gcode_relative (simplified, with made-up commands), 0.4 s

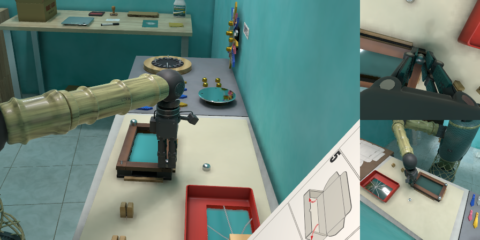R 830 -135 81, 1 0 -100, -5 -100 0, 21. Base. Camera 866 -1093 694, 0 89 -45, 100 2 3

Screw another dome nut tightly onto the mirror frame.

G91 G1 X0.4 Y-0.7 Z-0.1 A0.8 B0.3 C-45.4 S17.8
